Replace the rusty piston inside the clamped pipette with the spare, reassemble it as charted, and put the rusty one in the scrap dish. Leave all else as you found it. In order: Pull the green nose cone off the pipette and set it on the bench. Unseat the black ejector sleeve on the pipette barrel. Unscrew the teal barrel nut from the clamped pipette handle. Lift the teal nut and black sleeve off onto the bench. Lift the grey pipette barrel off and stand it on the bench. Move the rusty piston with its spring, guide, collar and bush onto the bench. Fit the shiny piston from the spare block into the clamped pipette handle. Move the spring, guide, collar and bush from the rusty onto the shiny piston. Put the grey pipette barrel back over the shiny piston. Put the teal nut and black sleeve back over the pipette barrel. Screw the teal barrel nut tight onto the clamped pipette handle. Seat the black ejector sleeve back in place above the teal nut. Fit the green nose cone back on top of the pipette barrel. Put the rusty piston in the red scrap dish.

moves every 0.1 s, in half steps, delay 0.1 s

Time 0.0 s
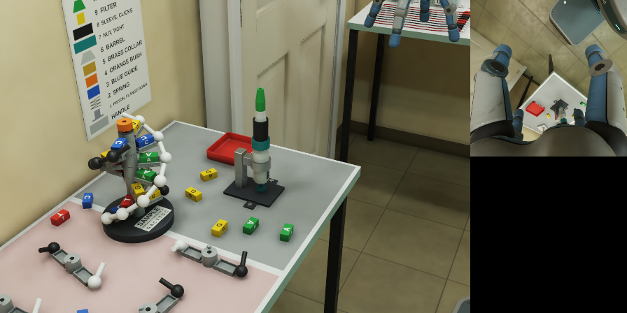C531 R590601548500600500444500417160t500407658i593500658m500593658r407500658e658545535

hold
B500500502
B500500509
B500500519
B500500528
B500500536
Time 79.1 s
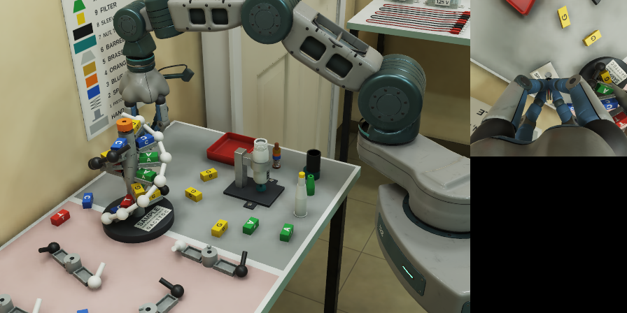C531 R447651531500600500441500420004t500489657i512500657m500512657r489500657e513578507

R589438492
R598454485
R604466480
R607474472
R606482467
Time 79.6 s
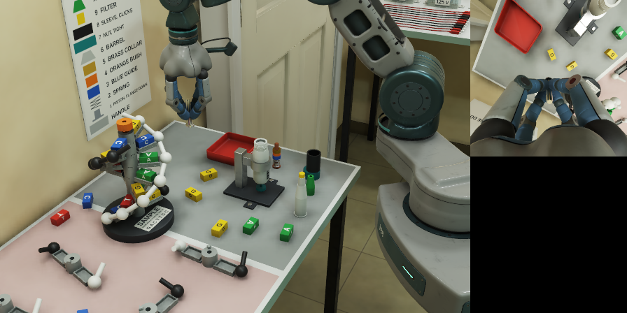C531 R472637528499600500440500420004t500489657i512500657m500512657r489500657e537561506

R606490459
R603494453
R596496448
R588500446
R571504453
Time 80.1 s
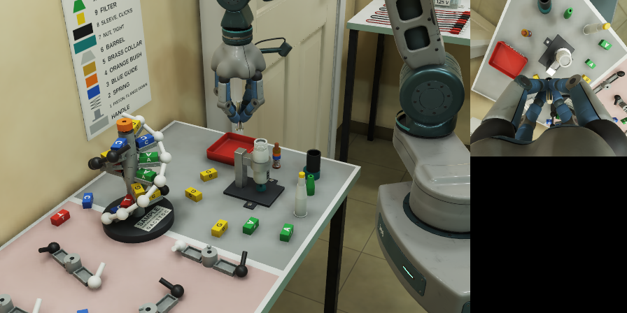C531 R499635516499600501440500420004t500489657i512500657m500512657r489500657e564549500

R547506469
R523508484
R507506493
hold
hold
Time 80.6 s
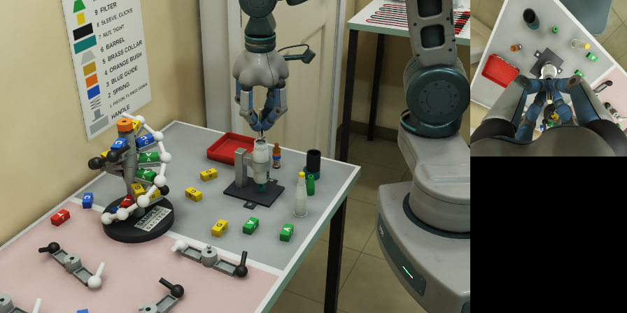C531 R508636510500600500440500420004t500489657i512500657m500512657r489500657e574547497

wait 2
R500502500
R500504500
R500508500
R500510500
R500510500
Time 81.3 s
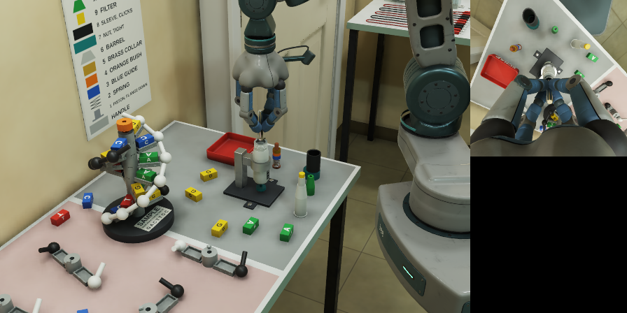C531 R508637510500600500440500420004t500489657i512500657m500512657r489500657e574547497

R500510500
R500510500t500510495m500481489r517501490
R500510500
R500510500
R500508500
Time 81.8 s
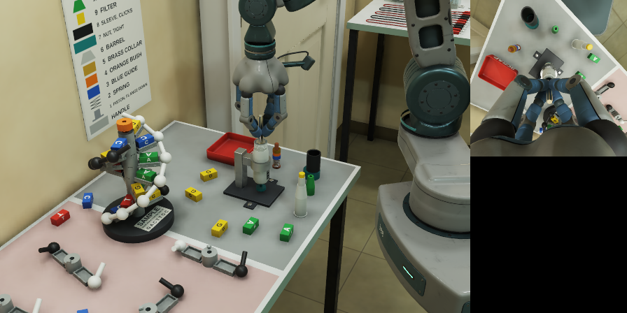C531 R508640510500600500440500420004t500489657i512500657m500512657r489500657e573547497

R500500500
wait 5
Rt500507496i487501493m500487493r512501493
R500500500t500502499i496500498m500496498r504500498
R500498500t500499500i501500500m500501500r499500500
Rt500497500i503500500m500503500r497500500
Rt500494500i505500500m500505500r494500500
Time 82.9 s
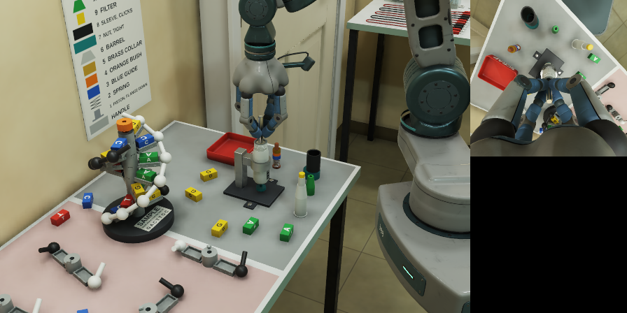C531 R508640510500600500440500420007t500488657i513500658m500513658r488500658e573547497

Rt500486499i514500499m500514499r486500499
Rt500489500i511500500m500511500r489500500
Ri507500500m500507500
hold
hold
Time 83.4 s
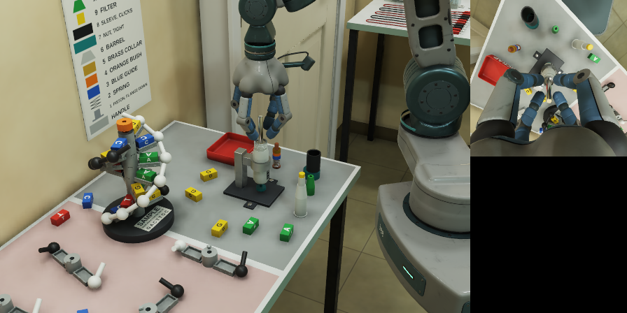C531 R508640510500600500440500420032t500475657i525500657m500525657r475500657e573547497

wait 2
R500496500
R500478500
R500458500
R500446500
R502444501500498500500
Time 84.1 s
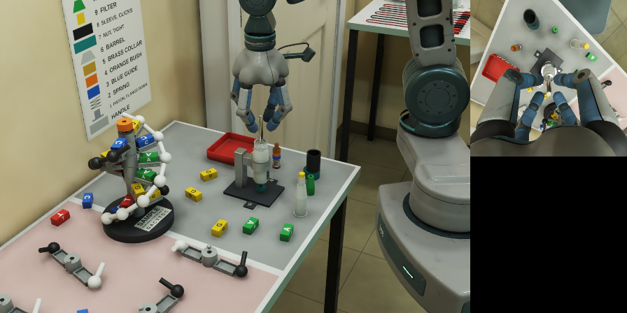C531 R508634510500600500440500420032t500475657i526500657m500526657r475500657e574547497

R503452509500494500500
R509466523500486500500
R518484550500474500500
R525498574500464500500
R532518586501456498500
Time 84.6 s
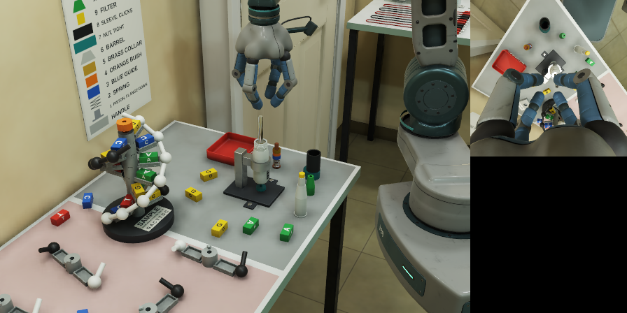C531 R510625518500600500453500412032t500475657i526500657m500526657r475500657e578546497

R531540585501454498500
R524564569500452500500
R518582553502452501500
R512592532502454501500
R508590517502458501500
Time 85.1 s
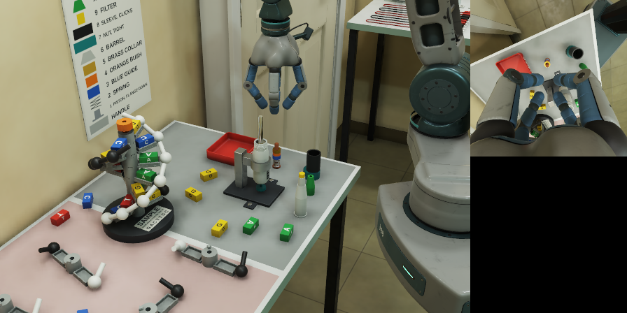C531 R517640536500600499494499400032t500475657i526500657m500526657r475500657e576548503

R503574507502466501500
R501550503502478501500
R500524500502490501500
hold
hold
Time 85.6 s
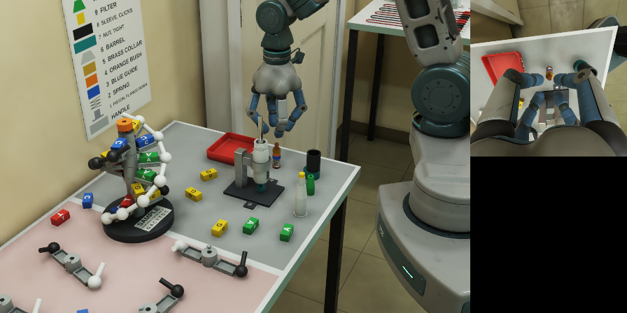C531 R518654538500600500516500401032t500475657i526500657m500526657r475500657e571551507

R500500500500500500500
R500504500
R503522499e498510506
R503542499
R503554499
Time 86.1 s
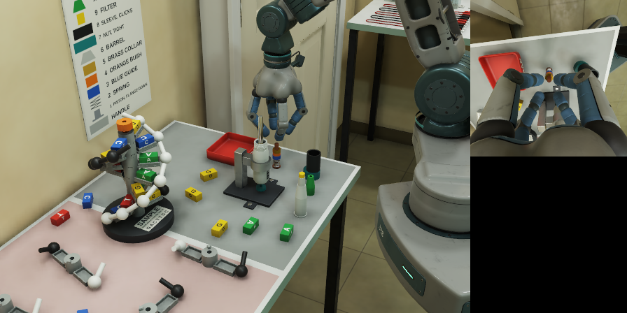C531 R518657538500600500516500401032t500475657i526500657m500526657r475500657e571552508

R500560500
R500562500
R500558500
R500546500
R501532498
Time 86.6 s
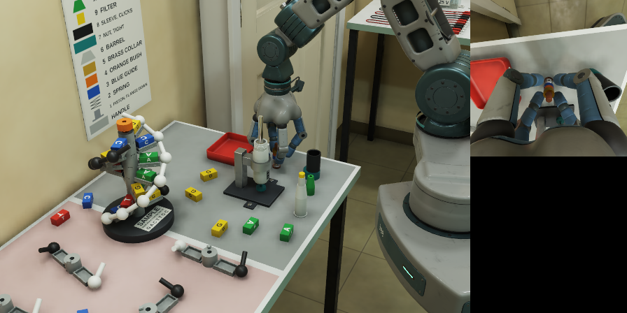C531 R518673538500600500516500401032t500475657i526500657m500526657r475500657e563557512

R501516498
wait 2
Ri499500500m500499500r501500500
Rt500504500i495500500m500495500r505500500
hold
Rt500504500i495500500m500495500r505500500
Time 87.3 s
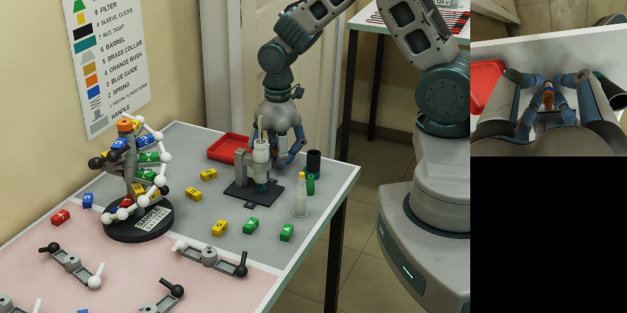C531 R518676538500600500516500401030t500475657i524500657m500524657r476500658e561558513

Rt500504500i495500500m500495500r505500500
Rt500504500i495500500m500495500r505500500
Rt500504500i495500500m500495500r505500500
Rt500505500i495500500m500495500r505500500
Rt500505500i499500500m500497500r501500500
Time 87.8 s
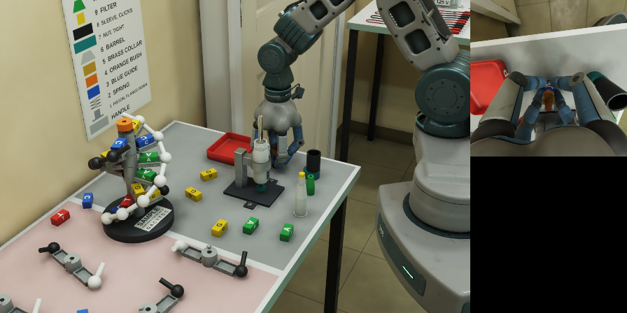C531 R518676538500600500516500401016t500482657i517500658m500517658r483500658e561558513

Rt500501500i498500499m500498499r503500499
Rt500503498i493500496m500493496r508500496
Rt500506496i488500494m500488494r512500494
Rt500507496i487500493m500487493r514500493
R500490500
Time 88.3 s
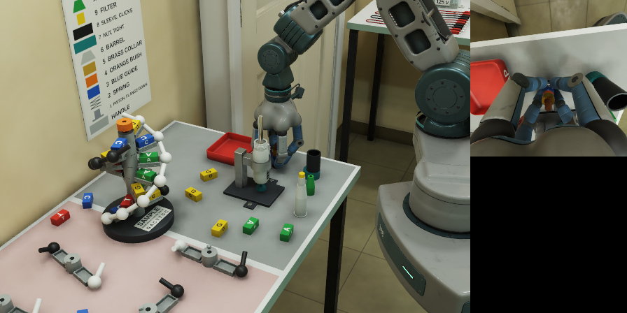C531 R518676538500600500516500401012t500484657i516500657m500515657r485500658e561558513

R500476500
R500466500i488500494
R500464500
R500464500
R500464500
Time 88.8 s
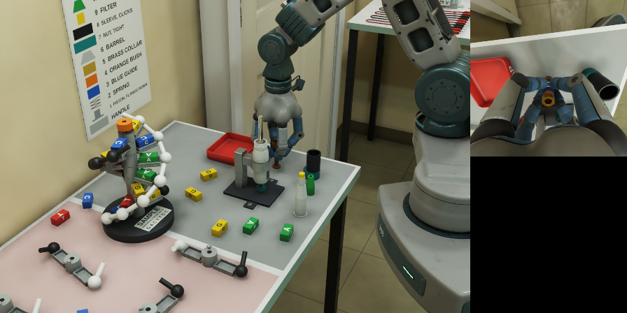C531 R518670538500600500516500401012t500484657i515500657m500515657r485500658e565556511

R500462500
R500462500
R500462500
R500462500500504500500
R500450500500514500500
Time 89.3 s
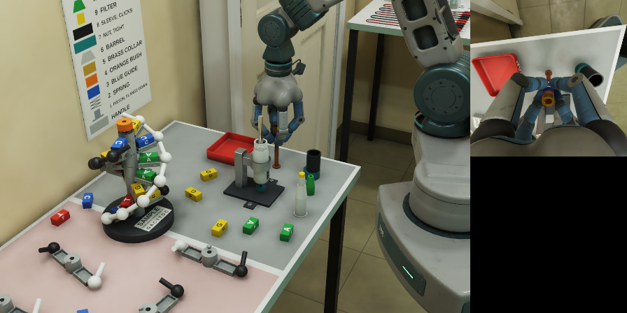C531 R518659538500600500516500401012t500484657i515500657m500515657r485500658e569552508

R500432500500524500500
R497412493498534499500
R494400487499542497500
R488398471501546498500e527490477
R483406453500546500500e523492477
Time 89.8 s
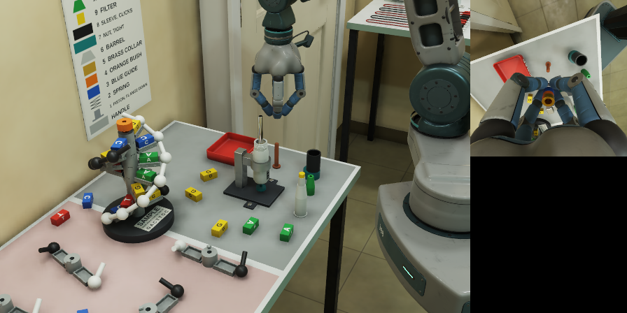C531 R518640537500600500491500400012t500485657i515500657m500515657r485500658e576548503

R476426434498544499500
R464452416498544499500
R463476411498540499500
R470494418498534499500
R478510442498526499500
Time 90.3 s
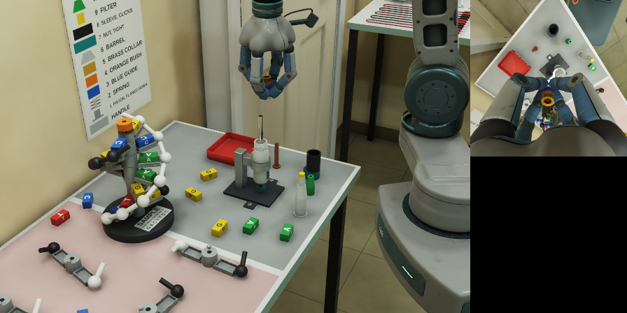C531 R511623519500600501453501412012t500485657i515500657m500515657r485500658e579546497

R488520468498516499500
R496518488499508502500
hold
R500502500
hold
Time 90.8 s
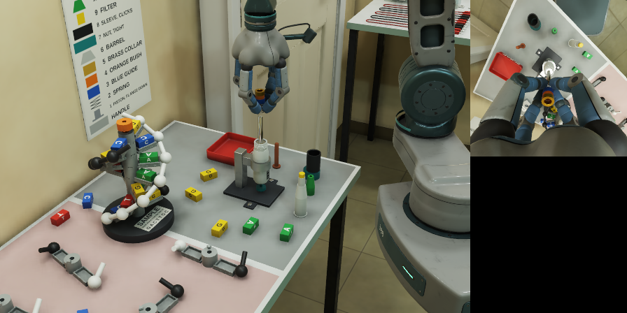C531 R508626510500600500441500419012t500484657i515500657m500515657r485500658e577546496

hold
R500502500
hold
R501506498
R501510498
R500510500
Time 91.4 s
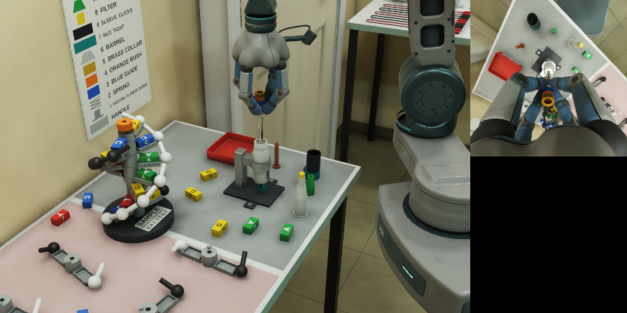C531 R508627510500600500441500419012t500484657i515500657m500515657r485500658e577546496

R500510500
R500512500
R500512500
R500510500
R500510500
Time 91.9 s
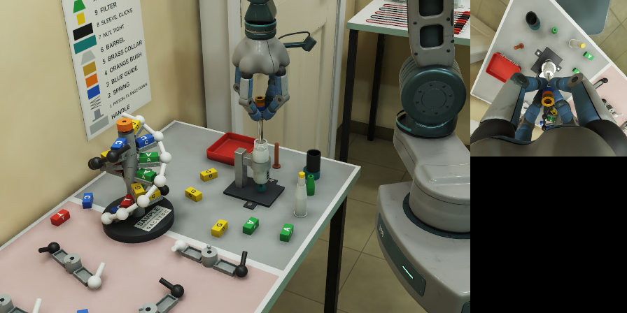C531 R508630510500600500441500419012t500484657i515500657m500515657r485500658e576546496

R500510500
R500510500
R500510500
R500512500
R500512500
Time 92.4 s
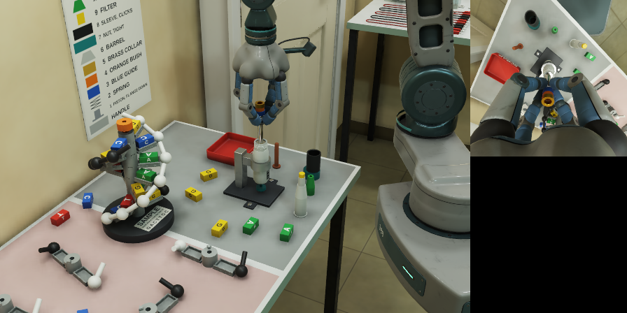C531 R508633510500600500441500419012t500484657i515500657m500515657r485500658e576546496

R500512500
R500510500
R500510500
R500510500
R500512500
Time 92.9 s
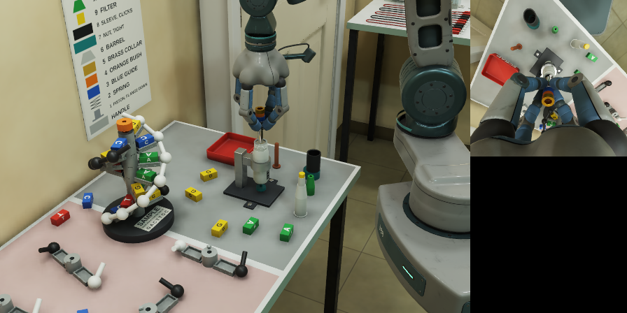C531 R508636510500600500441500419012t500484657i515500657m500515657r485500658e575546496

R500512500
R500510500
R500510500
R500510500
R500512500
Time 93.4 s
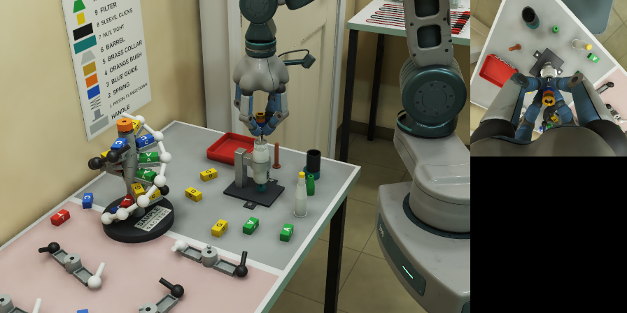C531 R508639510500600500441500419012t500484657i515500657m500515657r485500658e573546497

R500512500i489501495r514501493
R500510500
R501510498
R501510498
R498510499
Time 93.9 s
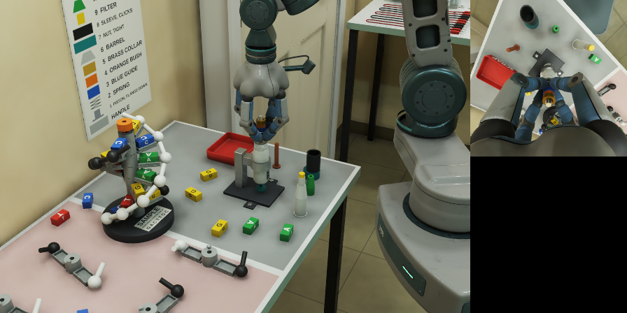C531 R508642510500600500441500419012t500484657i516500657m500515657r485500658e572547497

R499512502
R500512500
R500508500
R500500500
hold
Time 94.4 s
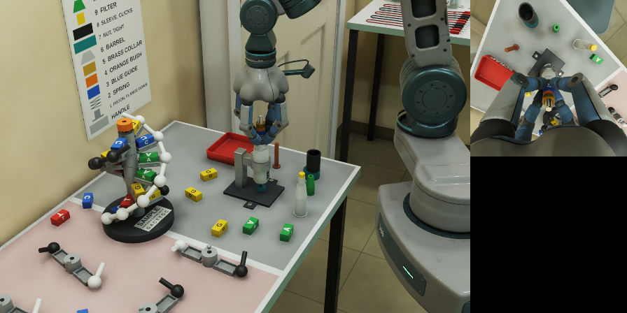C531 R508644510499600500441500419011t500485657i516500657m500515657r485500658e571547497

R500500500
hold
hold
hold
hold
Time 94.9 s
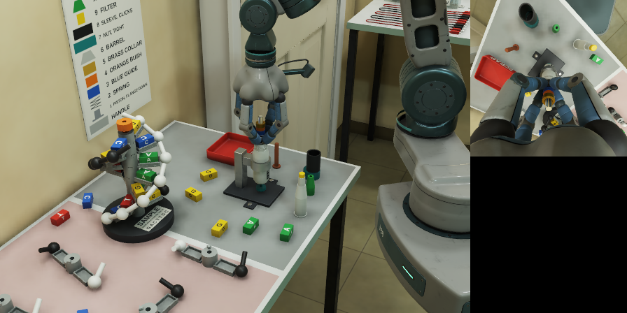C531 R508644510500600500441500419012t500484657i516500657m500515657r485500658e571547497

hold
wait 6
Rt500504498i492500496m500493496r509500495
Rt500501499i498500499m500498499r502500499
Rt500498500i502500500m500501500r498500500
Rt500496500i504500500m500503500r497500500
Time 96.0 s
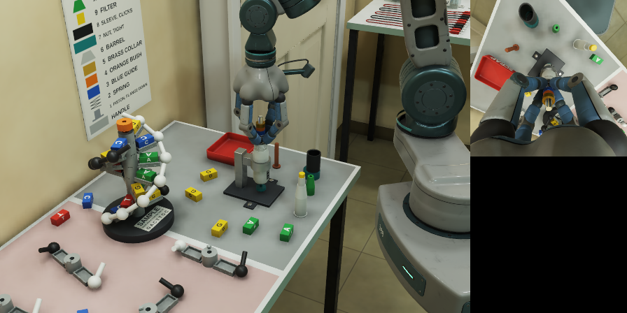C531 R508644510500600500441500419013t500484657i516500658m500516657r484500658e571547497

Rt500493500i507500500m500507500r492500500
Rt500486501i515500500m500516500r484500500
Ri512500500m500513500r487500500
R500498500t500493500
hold
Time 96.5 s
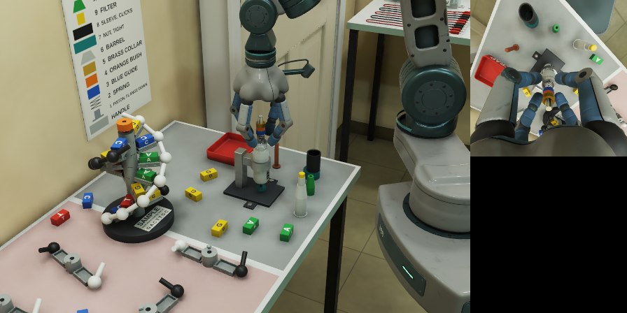C531 R508644510500600500441500419041t500469658i530500658m500530657r470500658e571547497

hold
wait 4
R501494498
R501476498
R500458500
R499446502
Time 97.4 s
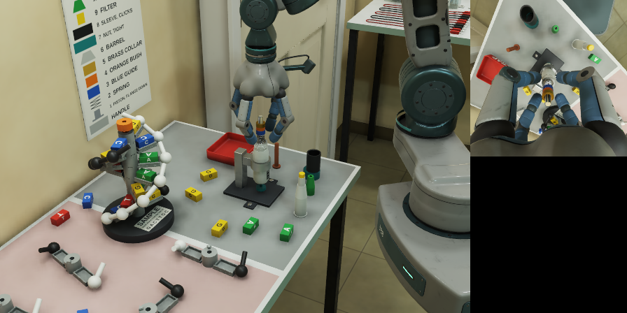C531 R508640510500600500441500419044t500469657i531500658m500531657r468500658e573547497

R500444500
R500446500
R503452495499504497500
R517466482499514497500
R534480467500522500500
